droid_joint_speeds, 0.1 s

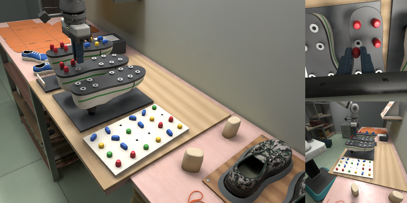R joints -40 29 91 0 60 24, 488 364 191, 0 -1 -100, -28 96 -1, 15. Torso joints 465. Camera 407 -384 558, 36 72 -59, 92 -39 9

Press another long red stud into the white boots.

[0.00, 0.00, 0.00, 0.00, 0.00, 0.00, 1.00, 0.000]
